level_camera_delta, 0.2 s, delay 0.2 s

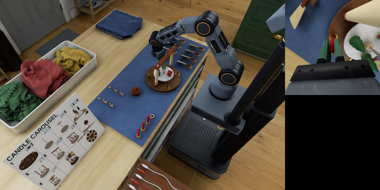R 126 970 1029, 22 97 11, 46 0 -89, 13. Base. Camera 1083, 0 81 59, 100 0 0

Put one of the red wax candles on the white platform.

R500500500500500500513 B500500500
